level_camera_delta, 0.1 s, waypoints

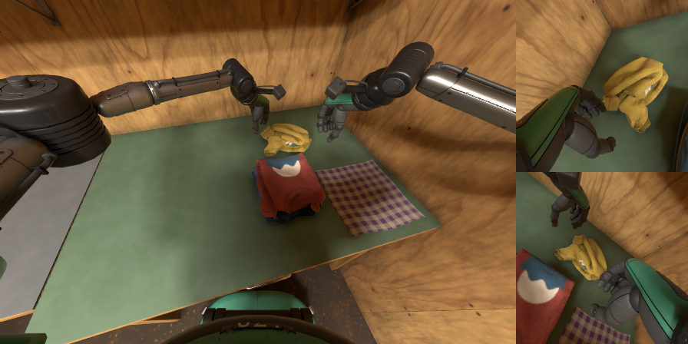R 193 301 396, 0 100 0, -22 0 97, 29, tips 15 25 124, 21 69 125, 4 69 125, -12 70 122, -28 71 110. L 8 365 523, 0 100 -2, -41 -2 -91, 47, tips 15 -16 124, 21 -77 126, 4 -78 125, -13 -78 122, -27 -80 110. Base. Head 0 43. Camera 1292, 0 77 64, 100 0 0

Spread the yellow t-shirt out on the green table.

R500500500500500501501t500499500i500501500m500500500r500500500l500499500 L519524522501503500501t500500500i500500500r500500500l500500500 B500500500 E499500
